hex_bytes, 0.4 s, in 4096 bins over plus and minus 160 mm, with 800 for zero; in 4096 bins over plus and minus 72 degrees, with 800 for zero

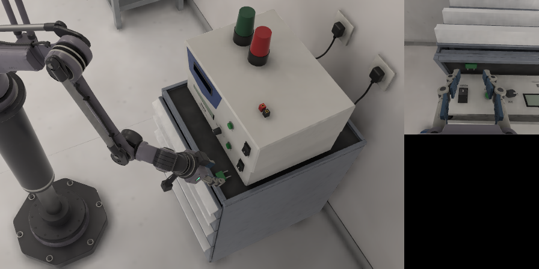R 90 1165 604, 55 79 27, -44 0 90, 50. Camera 1875, 4 85 53, 100 -5 0

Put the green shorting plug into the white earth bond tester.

8457F795E7FF7F6803891
